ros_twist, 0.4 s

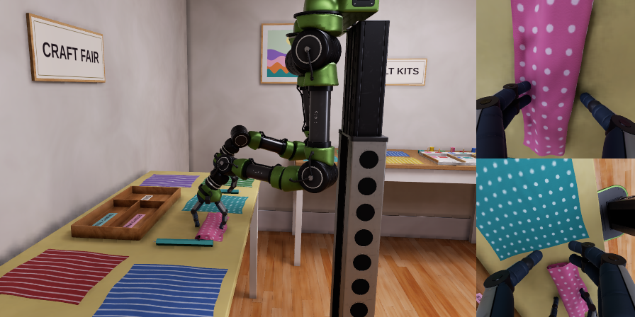R 401 -160 901, 0 1 -100, -97 26 0, 40, tips 0 -29 146, 12 28 147, -12 28 147. L 431 56 820, 0 0 -100, 100 -3 0, 75, tips 0 47 146, 12 -46 147, -12 -45 146. Base. Camera 232 1443 1326, 7 -98 -18, -100 -7 1

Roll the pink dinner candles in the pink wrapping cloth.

right_twist: {linear: {x: 0.000, y: 0.000, z: 0.000}, angular: {x: 0.00, y: 0.00, z: 0.00}}
right_gripper: {position: 0.040}
right_thumb: {thumb_x: 0.000, thumb_y: 0.000, thumb_z: 0.000}
right_index: {index_x: 0.000, index_y: 0.000, index_z: 0.000}
right_middle: {middle_x: 0.000, middle_y: 0.000, middle_z: 0.000}
left_twist: {linear: {x: 0.000, y: 0.000, z: 0.000}, angular: {x: 0.00, y: 0.00, z: 0.00}}
left_gripper: {position: 0.065}
left_thumb: {thumb_x: 0.000, thumb_y: -0.013, thumb_z: 0.000}
left_index: {index_x: 0.000, index_y: 0.013, index_z: 0.000}
left_middle: {middle_x: 0.000, middle_y: 0.013, middle_z: 0.000}
cmd_vel: {linear: {x: 0.000, y: 0.000}, angular: {z: 0.000}}
